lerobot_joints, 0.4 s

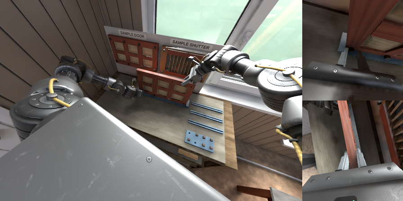R joints 98 -16 -134 42 -22 52 -99, 629 137 238, -12 49 -87, 97 23 0, 22. L joints 59 64 -107 107 -1 -51 -73, 525 437 51, 68 16 -71, 22 -97 0, 28. Torso joints 761. Base. Head 34 54. Camera 110 41 707, 48 33 -81, 56 -83 0
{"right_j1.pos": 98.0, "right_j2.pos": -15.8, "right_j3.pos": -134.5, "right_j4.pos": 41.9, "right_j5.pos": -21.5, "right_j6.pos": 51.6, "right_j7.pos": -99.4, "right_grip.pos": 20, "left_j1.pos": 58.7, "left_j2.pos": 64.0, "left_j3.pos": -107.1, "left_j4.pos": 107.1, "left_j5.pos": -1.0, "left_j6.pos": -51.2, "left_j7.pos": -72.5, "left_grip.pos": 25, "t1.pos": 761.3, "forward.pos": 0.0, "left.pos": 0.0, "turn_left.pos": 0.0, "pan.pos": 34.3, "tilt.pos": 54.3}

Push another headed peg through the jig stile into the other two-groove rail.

{"right_j1.pos": 96.9, "right_j2.pos": -16.4, "right_j3.pos": -135.1, "right_j4.pos": 40.6, "right_j5.pos": -21.4, "right_j6.pos": 52.0, "right_j7.pos": -99.5, "right_grip.pos": 0, "left_j1.pos": 58.8, "left_j2.pos": 63.7, "left_j3.pos": -102.1, "left_j4.pos": 117.2, "left_j5.pos": -12.4, "left_j6.pos": -55.8, "left_j7.pos": -54.8, "left_grip.pos": 25, "t1.pos": 760.8, "forward.pos": 0.0, "left.pos": 0.0, "turn_left.pos": 0.0, "pan.pos": 34.3, "tilt.pos": 54.3}
